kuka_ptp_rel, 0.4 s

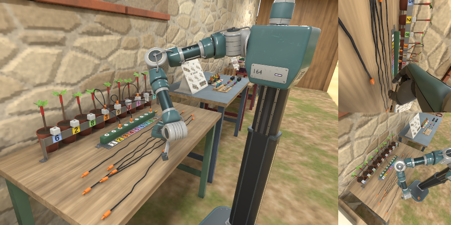R joints 71 41 -123 97 -110 111 -59, 305 -316 85, -74 -29 -60, 34 -94 3, 10, tips 15 29 124, 15 65 126, 6 44 74, -10 41 66, -22 39 59. Torso joints 828. Base. Camera 926 284 558, -68 -63 -37, -70 71 6

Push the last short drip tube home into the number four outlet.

PTP_REL {A1 -6.43, A2 -4.98, A3 -0.76, A4 -10.22, A5 -2.46, A6 -5.91, A7 -1.59}
